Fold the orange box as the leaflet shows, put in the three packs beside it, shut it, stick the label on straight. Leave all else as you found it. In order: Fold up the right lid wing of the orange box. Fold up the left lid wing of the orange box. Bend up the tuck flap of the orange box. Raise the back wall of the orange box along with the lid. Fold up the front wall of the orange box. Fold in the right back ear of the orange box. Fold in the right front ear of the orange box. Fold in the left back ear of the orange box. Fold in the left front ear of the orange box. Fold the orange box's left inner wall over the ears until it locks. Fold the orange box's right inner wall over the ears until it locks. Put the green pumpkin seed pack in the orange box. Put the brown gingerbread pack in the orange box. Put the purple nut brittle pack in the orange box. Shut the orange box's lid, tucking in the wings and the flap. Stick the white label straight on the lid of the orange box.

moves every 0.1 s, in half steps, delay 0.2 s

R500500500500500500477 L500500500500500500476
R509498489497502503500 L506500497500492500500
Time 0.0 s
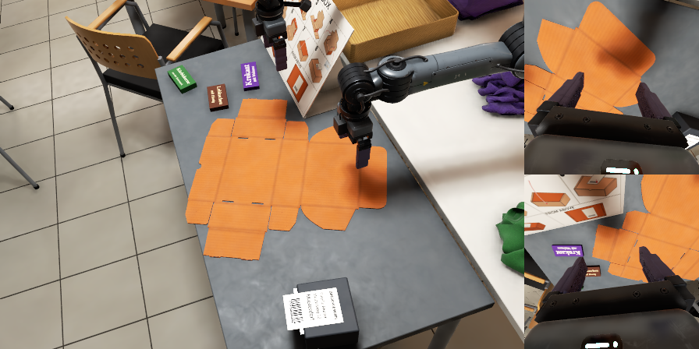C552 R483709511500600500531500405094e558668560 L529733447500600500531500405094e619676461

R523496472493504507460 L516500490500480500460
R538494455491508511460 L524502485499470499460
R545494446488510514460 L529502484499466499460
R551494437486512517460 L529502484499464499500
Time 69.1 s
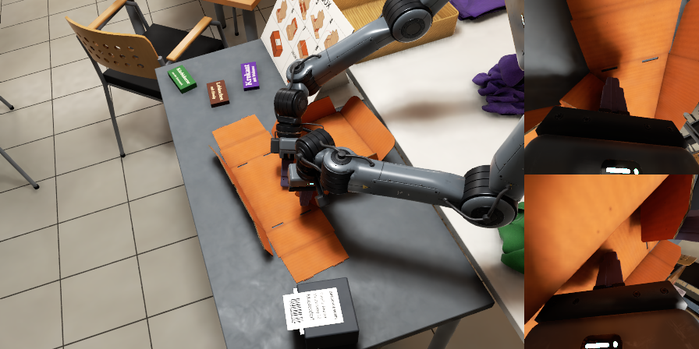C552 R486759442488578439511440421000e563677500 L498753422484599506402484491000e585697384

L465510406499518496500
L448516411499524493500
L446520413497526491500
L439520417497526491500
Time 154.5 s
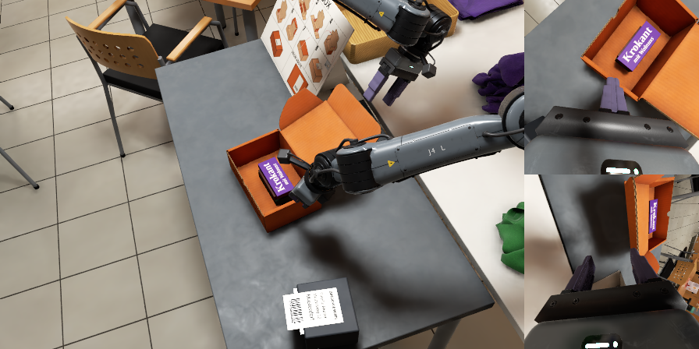C552 R546722477446580472428440466064e503644518 L493734415459586530558499581000e591646386

hold
R479530493500498503500 L504530504
R456556487499498504500 L507554507500498500500
R451546481499498504500 L506544503
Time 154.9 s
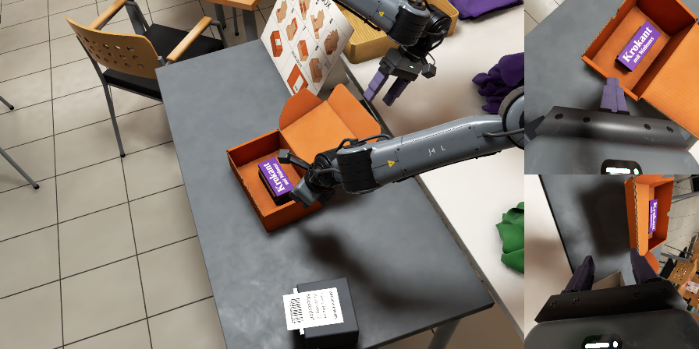C552 R546723477446580472428440466064e503644518 L493734415459586530558499581000e591646386

R458526482 L504524499
R475512491500500500500 L504518499
R487498496 L503514500e493496501
R483472491506500486500 L506514497
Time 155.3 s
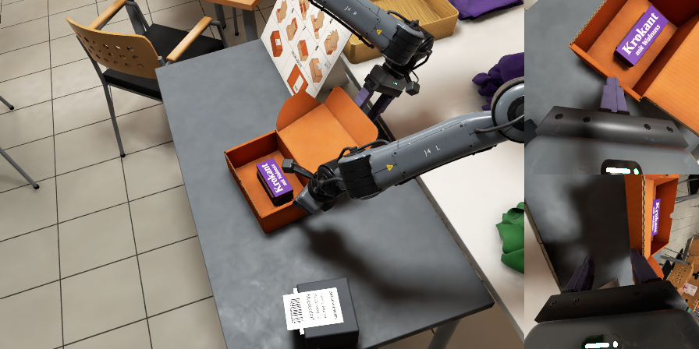C552 R536731474445578471430437466064e501641502 L494743415459586530558499582000e589647391

R472444485513500473500 L506514497
R461430482516500471500e428374480
R461432485516500468500e433356506
R455438479516500468500e448380564
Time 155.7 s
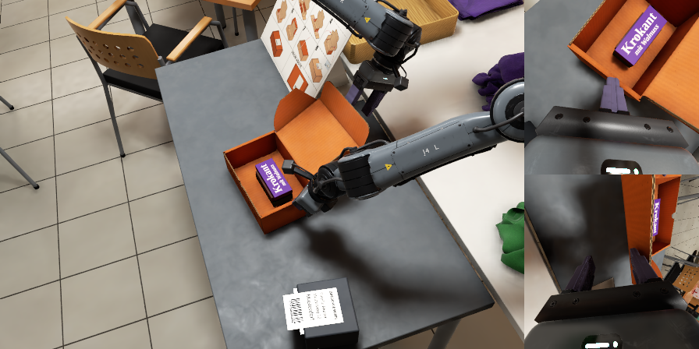C552 R531723471455586476423449462064e494631500 L494743416458586531558499582000e588646390

R451446475515500469500e469422603
R444448471513500471500e484442593
R440454469512500472500e492446561
R433466465510500479500
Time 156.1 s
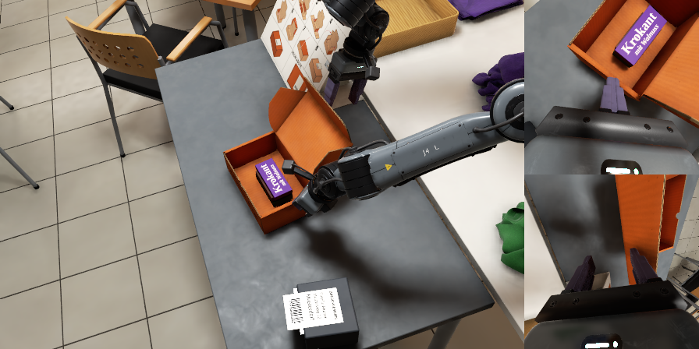C552 R521710466476596486414472458064e483607511 L494743415458586531558499581000e588646390

R428478463507500485500
R426488463504500490500
R421496462
R423508463503500497500
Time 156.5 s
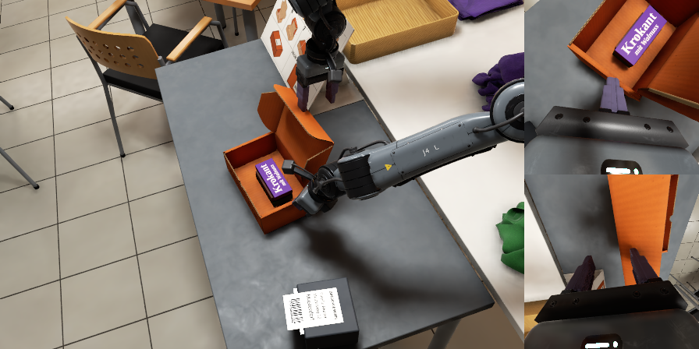C552 R506704459490599493411488456064e481597519 L494743415459586531558499581000e588646390

R426520463506500494500
R428528466504500493500
R431534466504500493500
R440538472504500493500
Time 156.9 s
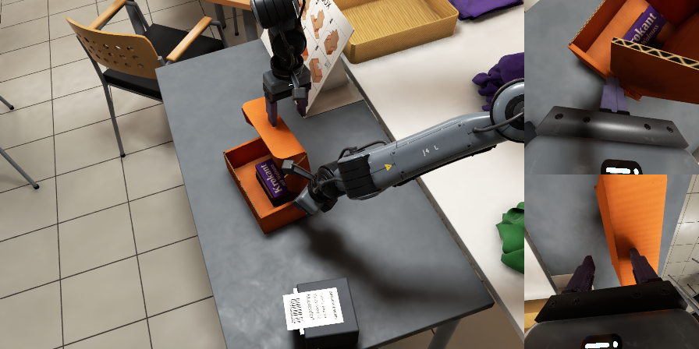C552 R491705451493600495411491456064e481596515 L494743415459586531558499581000e588646390

R444542474504502493500e507520449
R449546477504502496500e509524446
R454546478504500496500e512528446
R466544485504500493500e514530454
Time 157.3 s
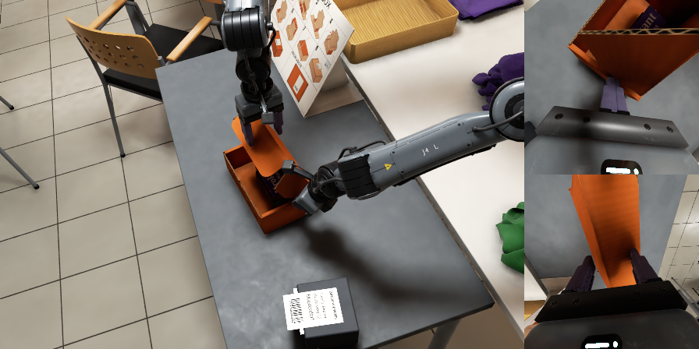C552 R475714444498600499410498456064e482599505 L494743416459586531558499581000e588646391

R479550490504502493500e515534452
R493550496506502492500
R501550501506500492500
R510548504504502493500
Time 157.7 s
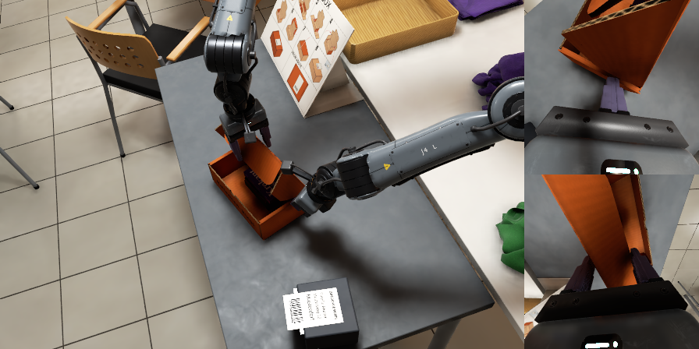C552 R469720441506600503410506456066e484605494 L493743415458585531558499582000e588646391

R517544509503502494500
R521546510503502497500
R522544509503502497500
R518546507503500497500
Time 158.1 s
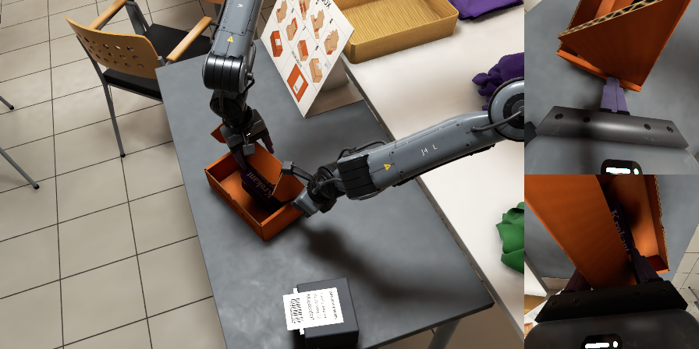C552 R470729442515599507412516456066e488611487 L493743415458586530557499582000e588646391

R515554505
R507556502499500499500
R508502500499500499500 L508502500500500500500
hold
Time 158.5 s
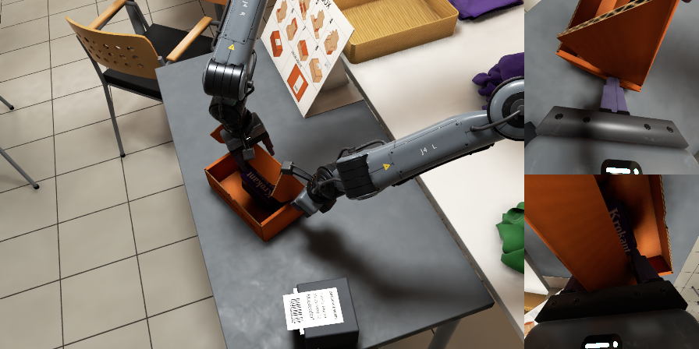C552 R470731442516598509412518457067e490614483 L493743415458586530558499582000e588646391

hold
hold
hold
R508508500
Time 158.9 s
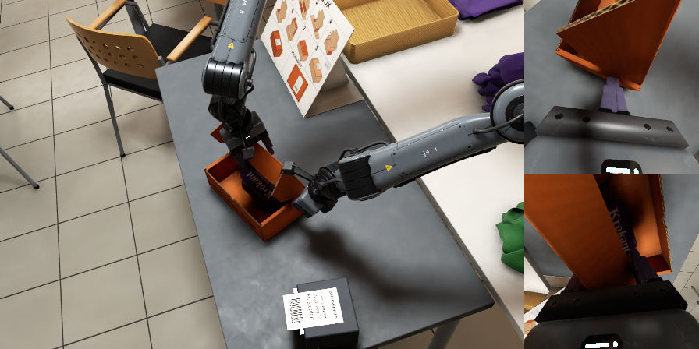C552 R470730442516598510412519457065e490613484 L494743415458585530557499582000e588647390

hold
R507506502
R507504502
R506502503 L503502500
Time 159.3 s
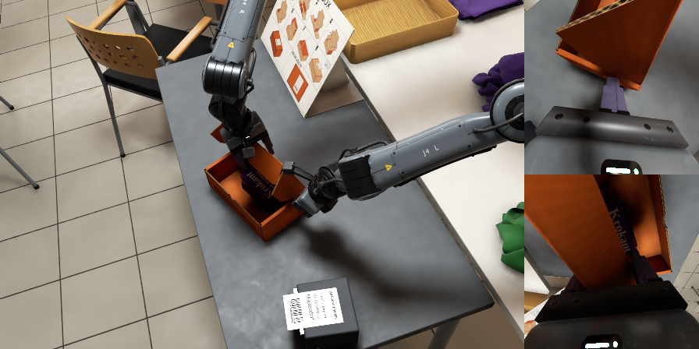C552 R470729442516598509412518457065e490613484 L494744415458586530557499582000e588646390

R506494503 L506498497
R506474503 L512486489
R504454501 L517470483
R503444500 L519458485
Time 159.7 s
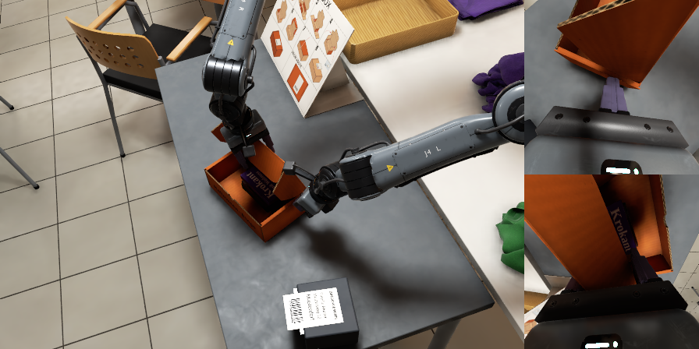C552 R471728442516598509412519457065e489612485 L495743415458586530557499582000e589647390

R503442503 L520454489
R507440507 L521452493
R508436509 L521450493
R505430514501500499500 L521450490
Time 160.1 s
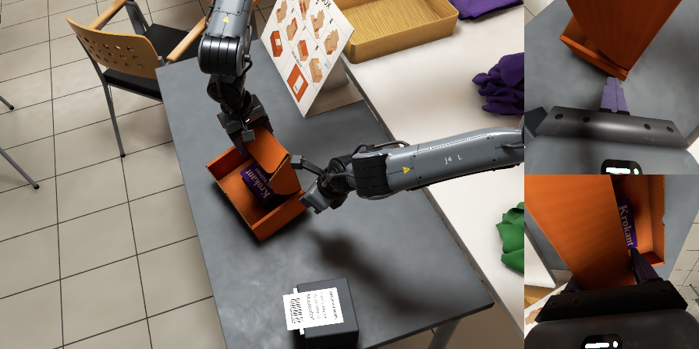C552 R472716443516598509412518457065e485604491 L499734412458586530558499582000e597648380

R501422524 L517460492
R492416541 L509480497
R488426545
R490460527
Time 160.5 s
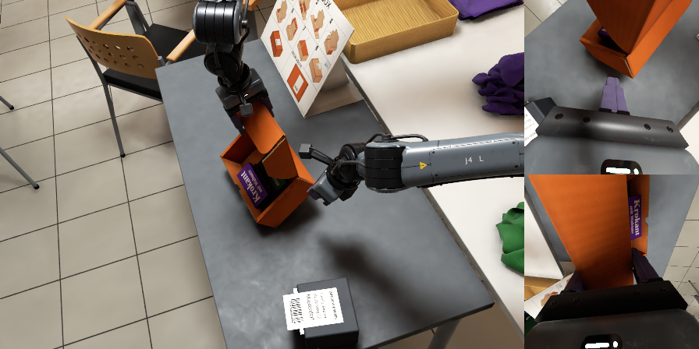C552 R473702446516598509412518457066e482594499 L503724410458586530557499582000e604648372

hold
R500500497
hold
hold
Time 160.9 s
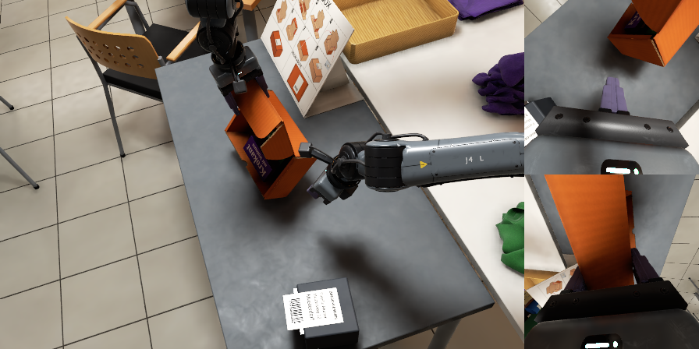C552 R471692452516598509412519457066e481588507 L504724410458586530558499582000e604648372

hold
R504510501
R508522503
R511526503
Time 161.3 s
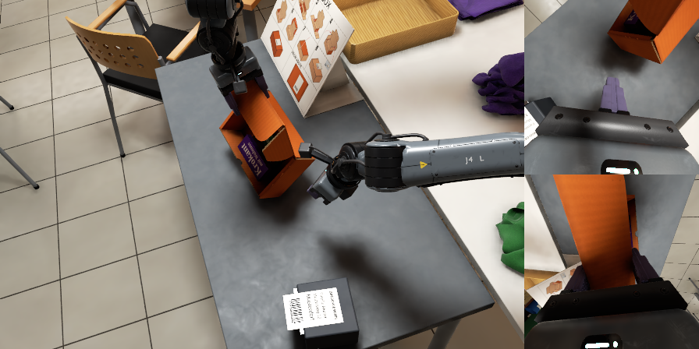C552 R471692452516598509412519457066e481588507 L504724410458586530558499582000e604647372

R511526503
R511530503
R511528503
R510526502
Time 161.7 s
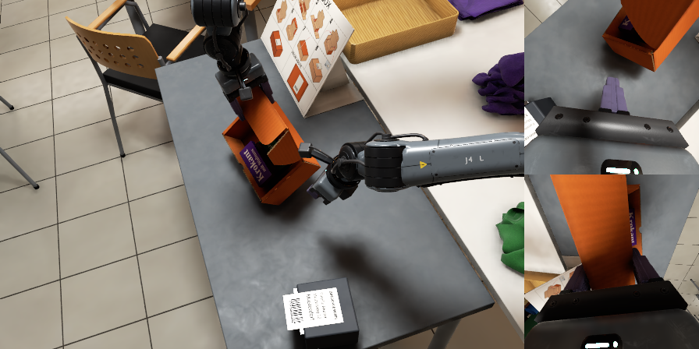C552 R474698453517598509412519457066e481591507 L503724410458586530558499582000e604647372

R511526503
R511524503
R511524503
R511524503
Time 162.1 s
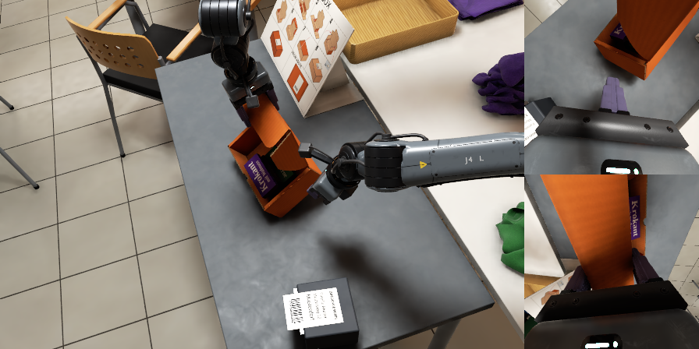C552 R476704453517598509412519457065e481595506 L503724410458586530558499582000e604647372

R511526503
R511526503
R510524502
R508522500
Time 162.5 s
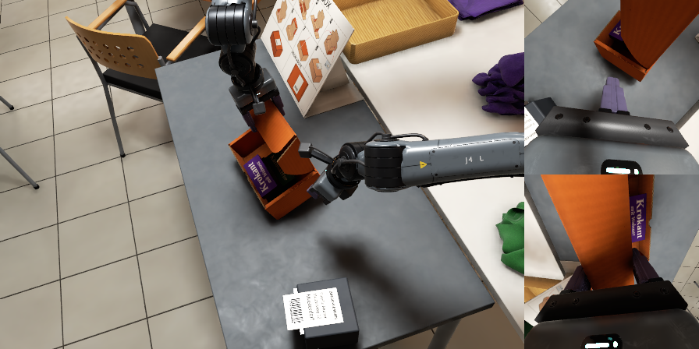C552 R479710454517598509412519457066e481598506 L503724410458586530558499582000e604647372

R507522502
R507518502
R504516501
R503516500
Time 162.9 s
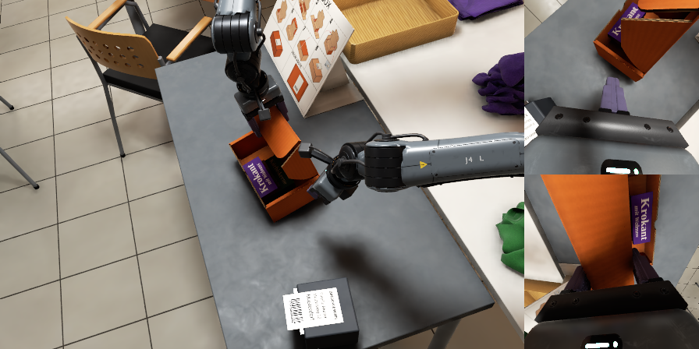C552 R481715455517598509412519457066e482601505 L504724410458586530558499582000e604647372

R503514500
R501508499
hold
hold
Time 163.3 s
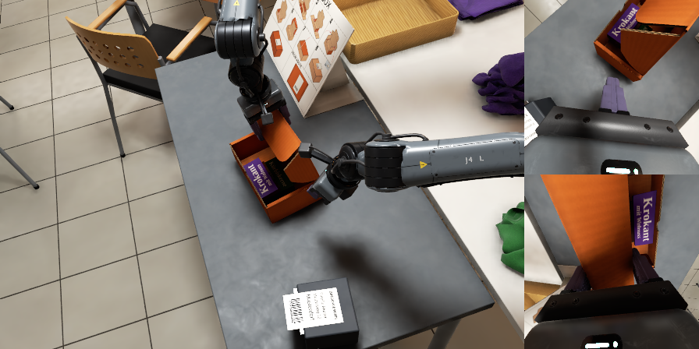C552 R482718455517598509412519457066e482603504 L504724410458586530558499582000e604647372

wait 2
R501504501
R501508501
R503512500
R503510500501500499528
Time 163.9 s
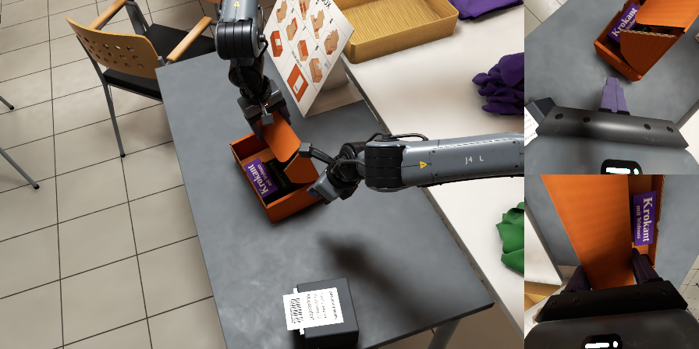C552 R482719455517598509412519457066e482603504 L503724410458586530558499582000e604647372

R501506501
hold
hold
hold
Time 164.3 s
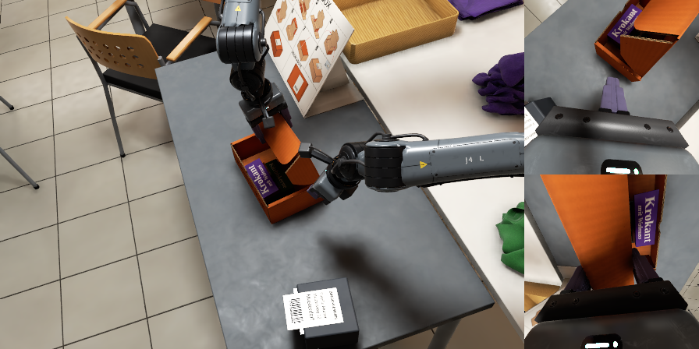C552 R482721455517598510412520457068e483605503 L504724410458586530558499582000e604647372

hold
R500496500
R500478500
R500458500
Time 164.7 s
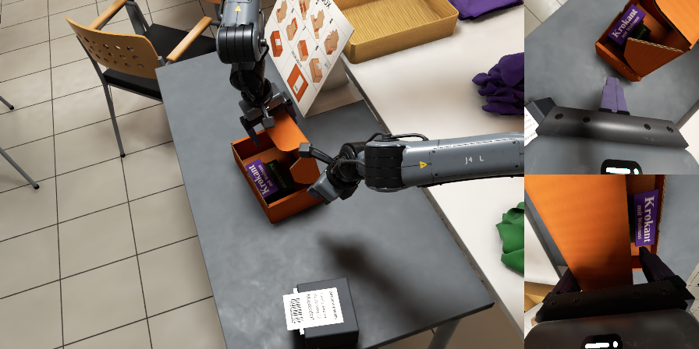C552 R482721455517598510412520457094e483605503 L503724410458586530558499582000e604647372

R503446503e493464518
R506442503e494462523
R506436509500500500500e494462528
R505430511e494458528
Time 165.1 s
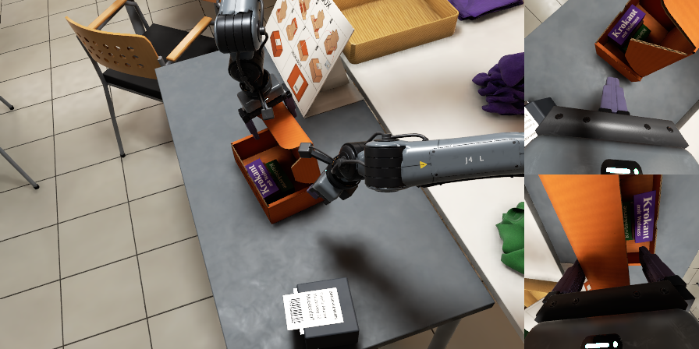C552 R482714455517598510412520457094e482600506 L503724410458586530558499582000e604647372

R505426511 L500500500
R507432510
R506460506
R503488503
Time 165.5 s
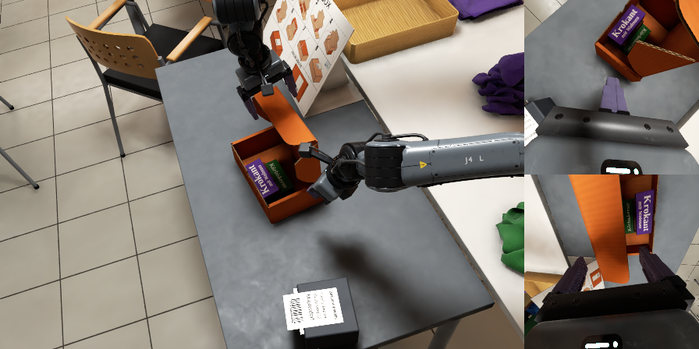C552 R484697457517598509412519457094e480590513 L503724410458586530558499582000e604647372

R501500501
hold
R494502497 L500492503
R474502473494500503500 L504458516499494501500
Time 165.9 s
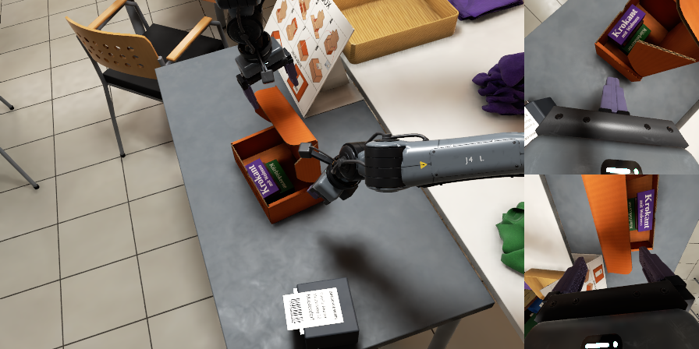C552 R485692458517598510412519457094e480588515 L504724410458586530558499582000e604647372

R449504447490502504500 L509424533497490506500e527508491
R437504438489502505500 L516418548496486510500e534516498
R437504438487500507500 L520430561493480513500
R437506438487500507500 L523452578493476515500
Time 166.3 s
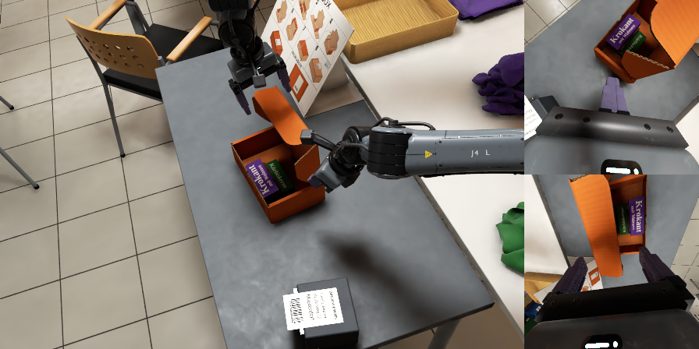C552 R478692452515599506411516457094e480588511 L505715414455585528554501584000e607648371

R442512442489502505500 L527478588491472517500
R461538460491502506500 L528508587491472517500
R483568483 L530536583493474515500
R500584497 L526564564496480513500
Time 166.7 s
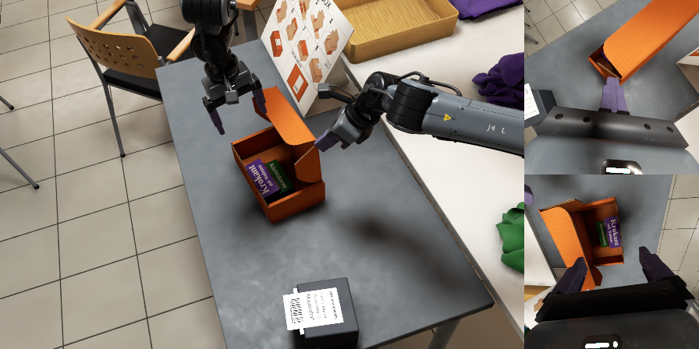C552 R465694439511599497411509456094e481590502 L509704430442581513538512592000e613654374

R507584502 L518584547496486510500
R507584504 L509594530497488508500
R507582504 L507596524498490507500
R507578504 L500598523497494506500e483520561
